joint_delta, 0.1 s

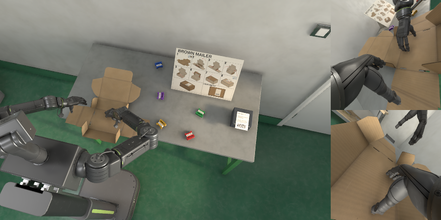R joints 53 33 -94 87 78 -30 -29, 447 -34 793, 1 3 -100, 23 97 3, 81, tips 13 -10 102, 18 89 104, 3 90 105, -10 90 102, -24 88 86. L joints 40 61 -70 117 43 -41 22, 440 171 888, 4 -2 -100, -75 66 -4, 81, tips 13 11 103, 18 -89 104, 4 -89 105, -11 -90 102, -24 -88 86. Torso joints 801. Base. Camera -38 -548 2237, 39 12 -91, 24 -97 -3

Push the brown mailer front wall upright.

R495496499490503503496500t502503501i501500500m498500501r500500499l500500500 L362510550650203446753500t500500500i500500500m500500500 B500500500
